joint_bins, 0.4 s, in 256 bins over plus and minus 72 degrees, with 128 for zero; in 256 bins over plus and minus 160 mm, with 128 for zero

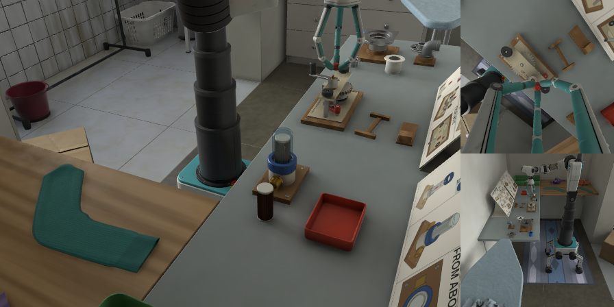R joints 58 46 -59 110 -109 103 -51, 443 -155 960, 1 -1 -100, 29 -96 1, 11, tips 0 -11 198, 11 6 199, -11 7 198. Torso joints 434. Base. Camera 695 -1132 1377, -41 72 -56, 88 47 -5

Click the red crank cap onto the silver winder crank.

128 128 126 128 127 127 129 20 128 128 128 128 128 128 128 128 128 127 128 128 128
